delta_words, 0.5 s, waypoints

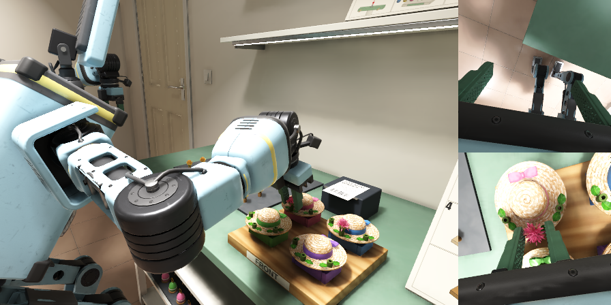R 152 316 593, 26 93 25, 61 4 -79, 29. L -456 201 1071, 0 100 0, 73 0 -69, 110. Base. Camera 407, 0 31 95, 100 0 0

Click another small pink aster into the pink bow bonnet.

R right 1 up 7 tipleft 1 close 29 L right 2 tipaway 0 B500500500
